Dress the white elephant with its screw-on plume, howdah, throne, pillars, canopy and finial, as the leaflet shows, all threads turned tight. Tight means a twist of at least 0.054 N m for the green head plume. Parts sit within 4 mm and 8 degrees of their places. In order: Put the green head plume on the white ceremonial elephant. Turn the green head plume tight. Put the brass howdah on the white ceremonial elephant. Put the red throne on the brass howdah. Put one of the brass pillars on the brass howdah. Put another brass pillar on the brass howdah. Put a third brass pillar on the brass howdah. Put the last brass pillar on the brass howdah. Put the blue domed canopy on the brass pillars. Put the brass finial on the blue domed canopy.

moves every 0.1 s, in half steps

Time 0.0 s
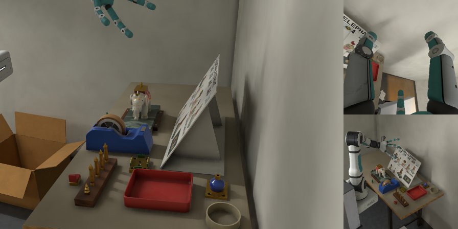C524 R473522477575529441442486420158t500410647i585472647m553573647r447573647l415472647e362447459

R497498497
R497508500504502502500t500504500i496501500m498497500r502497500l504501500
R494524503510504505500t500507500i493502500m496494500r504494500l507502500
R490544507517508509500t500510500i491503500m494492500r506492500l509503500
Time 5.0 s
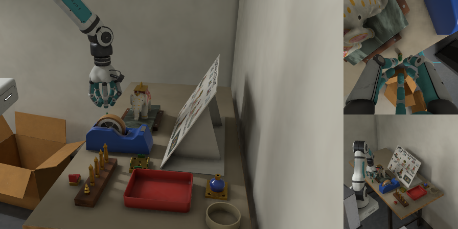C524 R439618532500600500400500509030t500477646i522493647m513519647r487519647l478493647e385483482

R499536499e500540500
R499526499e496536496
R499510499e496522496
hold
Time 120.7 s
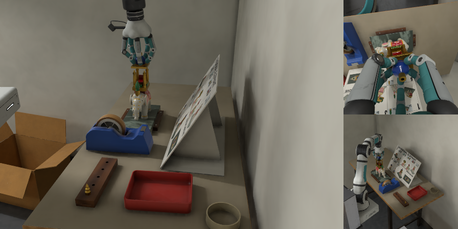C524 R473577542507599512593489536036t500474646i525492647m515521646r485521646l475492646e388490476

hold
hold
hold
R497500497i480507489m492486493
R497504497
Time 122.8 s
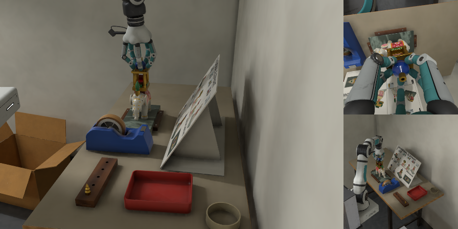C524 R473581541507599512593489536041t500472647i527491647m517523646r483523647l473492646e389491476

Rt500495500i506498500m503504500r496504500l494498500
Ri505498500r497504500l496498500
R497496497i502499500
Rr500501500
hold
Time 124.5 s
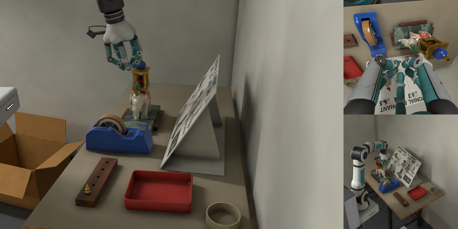C524 R466574505522596516589474537020t500482645i516495644m510515645r490514645l482494644e365478455

R477534396496498481500t500505498i492503497m495493496r505493496l508502497
R477536396495498483500t500498501i503499501m501501501r499502501l499500501
R478538397493500484500r497504503
R478540397490502490500t500496502
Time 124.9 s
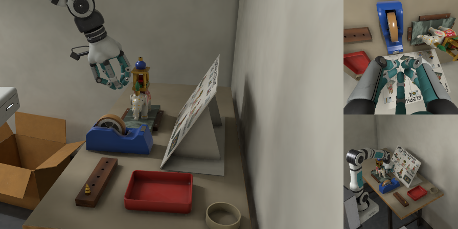C524 R461582482535593514584463539020t500481646i517495645m510514645r490514645l483495645e353476449

R478542397489502494500
R479544399489502497500m501501501
R479546399489502500500
R479548399487504504500
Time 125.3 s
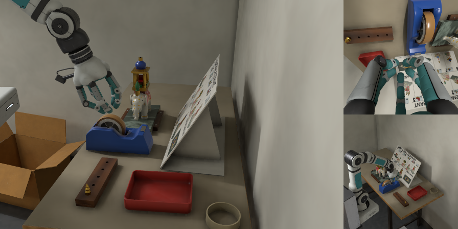C524 R457591462538592507583463541024t500480646i519494646m512516646r488516647l481494646e349476448

R481548400489506505500
R482548402489508505500l500500501
R482550402490510507500
R481554403493510507500
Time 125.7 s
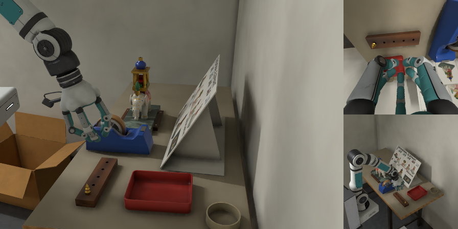C524 R452603437534594498587470539025t500479646i520494646m512517647r488516647l480494647e355476447

R483554409493512504500
R486550420493512504500
R488544437494510503500
R494536459
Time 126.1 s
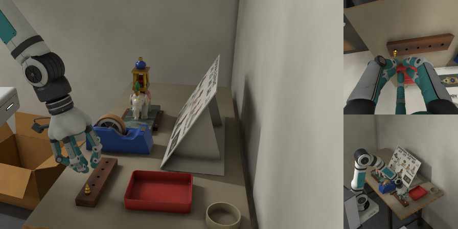C524 R448614420531595492590474533025t500479646i520494646m512517647r488516647l481494647e365478443

R496530479497502500500
R499518490
R499508496
R499502499
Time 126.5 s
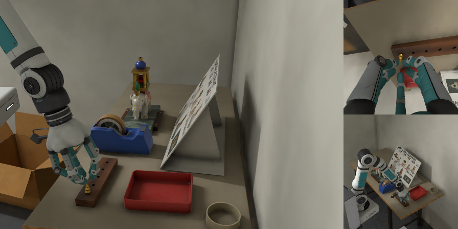C524 R448619417531595490591474533025t500479646i520494646m512517647r488516647l481494647e370479441

hold
hold
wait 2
R500500500
hold
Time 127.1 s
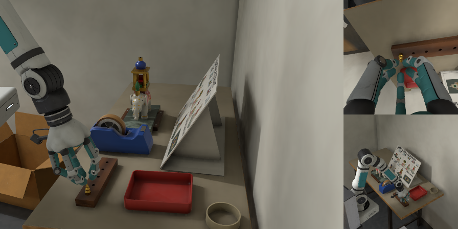C524 R448619417531595490591474533025t500479646i520494646m512517647r488516647l481494647e370479441

hold
hold
R500508500
R500518500
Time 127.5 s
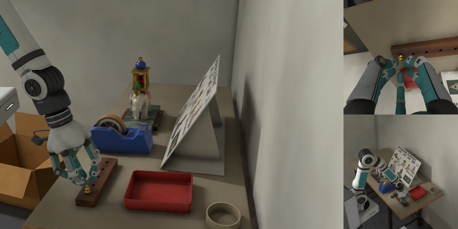C524 R448621417531595490591474533025t500479646i520494646m512517647r488516647l481494647e371479441

R500524500500502500500
R500524500
R500522500
R499520499t500501500i499500501m499498500r501499500l502501500
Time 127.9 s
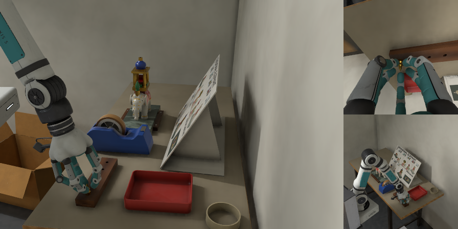C524 R449626417530595490591474532025t500480646i520494646m512516647r488516647l481494647e377481440

R499516499t500505500i496501501m497496500r503496500l506502500
R499510499m497496500
Rt500505500i494502500m497496500r503496500l506502500
Rt500505500i494502499m497495500r503496500l506502499
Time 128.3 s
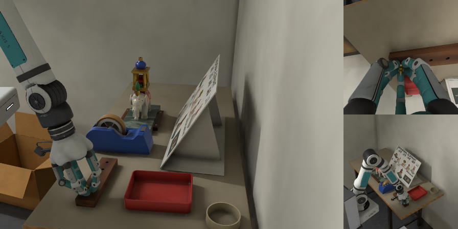C524 R449628417530595490591474532014t500485647i515495647m509512647r491512647l487496647e379482439

Rt500505500i494502499m497495500r503496500l506502499
Rt500505500i498501500m496495500r503495500l502500500
Rt500502498i495502497m497496497r503496497l505501497
Rt500506496i490503494m494492493r506492494l511503494
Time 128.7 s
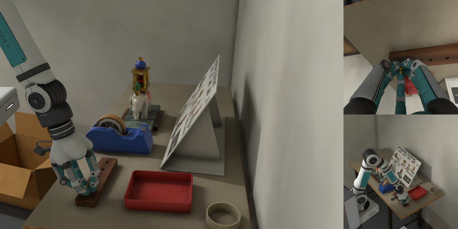C524 R449628417530595490591474532010t500487647i513496647m508510648r493510647l488496647e379482439

R500502500t500510493i486505491m491488490r509488490l515505490
hold
Rr508489492
hold
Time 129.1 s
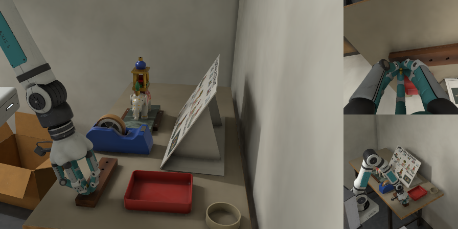C524 R449628417530595490591474532008t500488646i512496646m507510647r493509646l489497647e379482439

R499496499i487504492
R499480499
R500464503
R502450517500494500500
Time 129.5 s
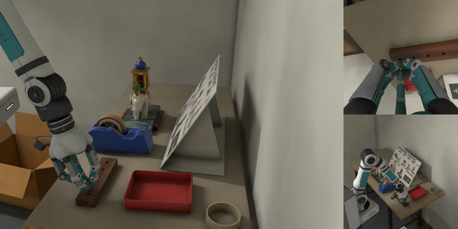C524 R449623418530595490591474533008t500488646i512496646m507510647r493509646l489497647e375481440

R505442534501488501500
R510438554501484501500
R513438573501480501500
R516440581501476501500
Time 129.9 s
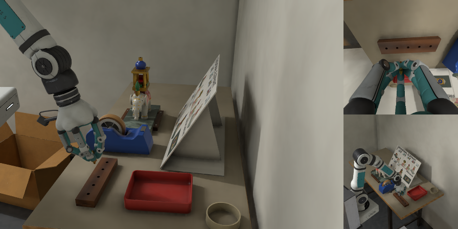C524 R451609432531595494586475545008t500488646i512496646m507510647r493509646l489497647e363477445

R516444584501476501500
R516448587501476501500
R517450588501474501500
R517452588503474503500
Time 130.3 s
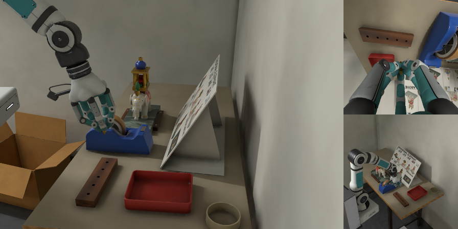C524 R455598451530595500576476560008t500488646i512496646m507510647r493509646l489497647e356476448

R518452587501474504500
R517454588500476503500
R517454591501476501500
R518454593501476501500
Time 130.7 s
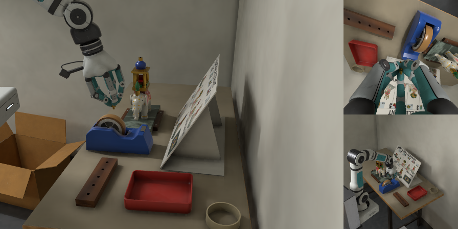C524 R459588472528596505564478573008t500488646i512496646m507510647r493509646l489497647e355476449

R520456591501478504500
R518458590501478504500
R517458591501478501500
R518458593501480501500i486503492m492488491
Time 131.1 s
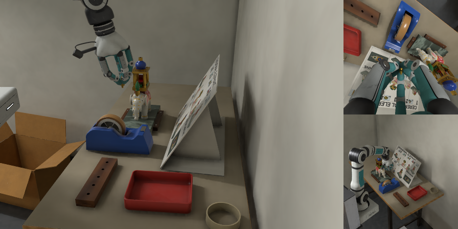C524 R463578493524597509552480583008t500488646i512496646m507510647r493509646l489497647e360477452

R518460593500482503500
R518460593500482503500
R518460593501482501500
R518462595501482501500
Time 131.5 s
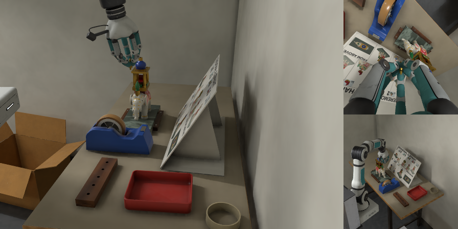C524 R467570514521597511541481589008t500488646i512496646m507509646r493509646l489497647e368479458

R518464595501484501500
R517468591500486500500
R516472584500486500500
R512480571501488501500
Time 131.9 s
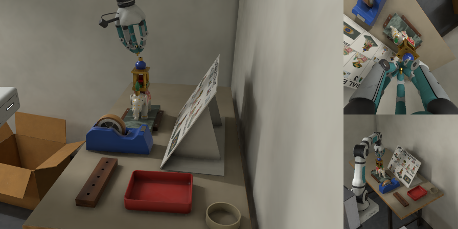C524 R471564534519598512531482594008t500488646i512496647m507509646r493509646l489497647e377483467

R508488555503492500500
R505502534501496499500
R502512514
R501510504
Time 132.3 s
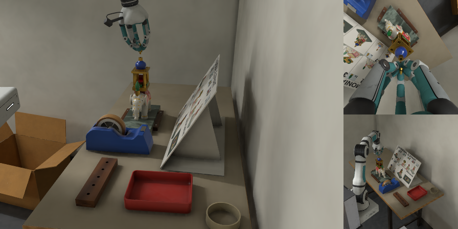C524 R473565541518597513528482594008t500488646i512496647m507509646r493509646l489497647e381486472

R499506501
Rl514503492
R497500497
hold
hold
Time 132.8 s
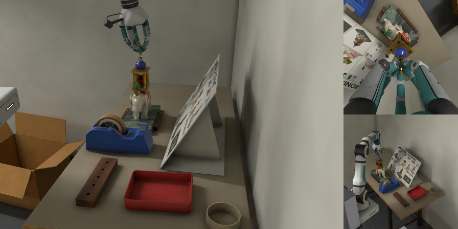C524 R473566542518597513528482594008t500487646i512496647m507509646r493509646l489496647e381486472

hold
hold
R497496497
R496496496
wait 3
R497500497
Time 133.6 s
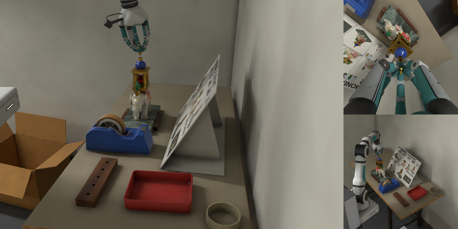C524 R473566541518597513528482594008t500487646i512496647m507509646r493509646l489496647e381486472

R499504496503498500500
R499506496504498499500
R499506496
R497506497
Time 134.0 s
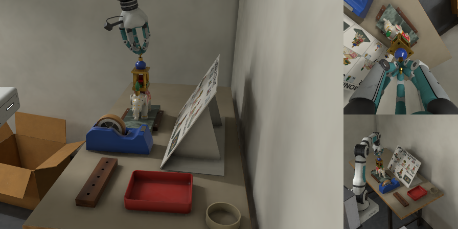C524 R473567541519597515527480594008t500487646i512496647m507509646r493509646l489496647e381486472

R499508499
R499508499
R497508497
R497506497
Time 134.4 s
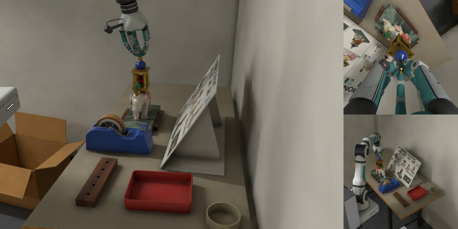C524 R473570541519597515527480594008t500487646i512496646m507509646r493509646l489496647e381486472

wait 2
R499498499t500505497i493502496m496494496r503495496l507502496
R499496499t500499500i499500500m500499500r500499500l501500500
Ri501500500m500501500r500501500l499500500
Rm500501500
Rt500500499i501500499m500501499r500501499l499500499
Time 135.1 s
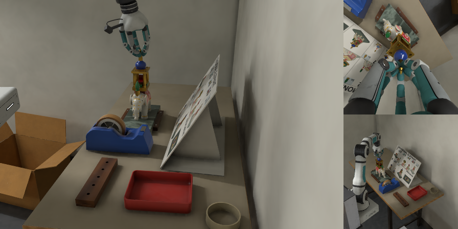C524 R473570541519597515527480594012t500486647i514495647m508511647r492511647l488496647e381486472

Rt500499499m501501499r499501499
Rt500495500i504498500m503504500r497504500l495498500
Rt500495500i505498500m503504500r496505500l494498500
Ri504499500
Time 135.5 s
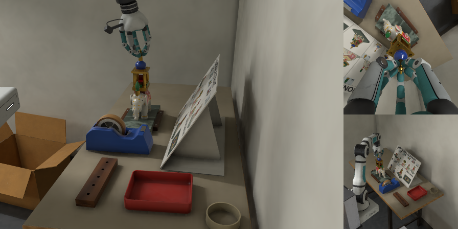C524 R473570541519597515527480594017t500483646i516494646m510513646r491513646l485495647e381486472

Ri502500500
R497494497
R497476497
R494454497t500497501i502499500m502503500r499502501l497499500
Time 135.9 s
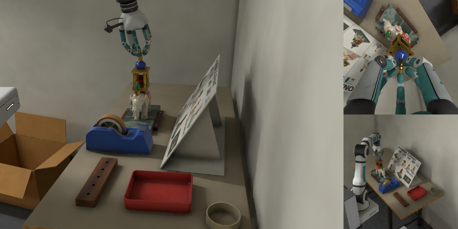C524 R473568541519597515527480594023t500480646i519494646m511515646r488516646l481494647e381486472

R476442495503498497500t500494501i506498500m504505500r497505501l494498500
R454440491504496493500t500491500i509497500m505508500r495507500l491497500
R424446489506494489500t500490500i510497500m506509500r494509500l490497500
R406456487509490486500t500492500i508498500r495507500
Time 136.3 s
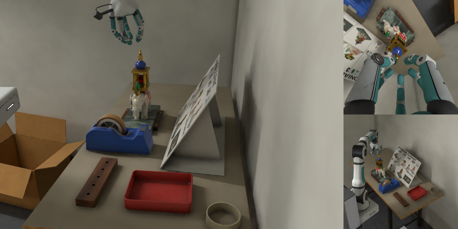C524 R463556540523595519523476594040t500471646i527491646m516523646r484523646l473491646e370480465

R407470486509490489500
R421484489507490493500l498499500
R442496494504492496500
R462502495503496497500
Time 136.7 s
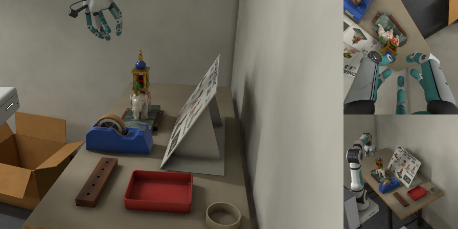C524 R446552538528592526515469594050t500467647i531490646m519526646r481527647l469490646e355477453

R482502495
hold
hold
hold
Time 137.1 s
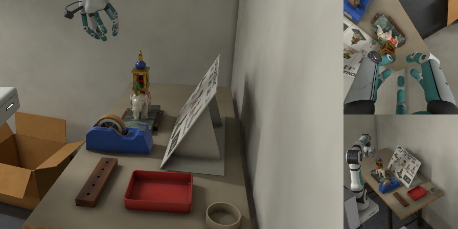C524 R444552538529592527514469594050t500467647i531490646m519526646r481527647l469490646e353476452

R499498499
hold
R499498499500498500500
hold
hold
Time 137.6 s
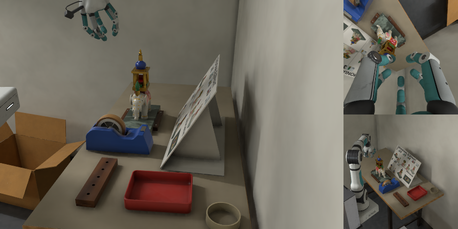C524 R444552538528592527513469594050t500467647i531490646m519526646r481527647l469490646e353476452

hold
hold
hold
hold
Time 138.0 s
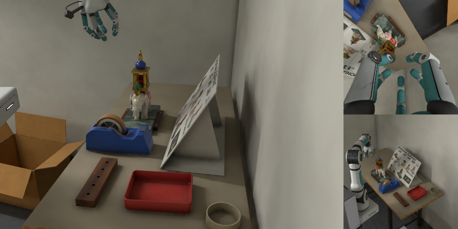C524 R444552538528592527513469594050t500467647i531490646m519526646r481527647l469490646e353476452

hold
hold
hold
hold
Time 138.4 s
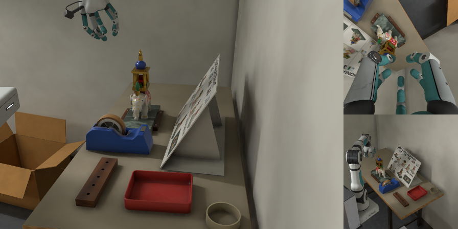C524 R444552538528592527513469594050t500467647i531490646m519526646r481527647l469490646e353476452

done
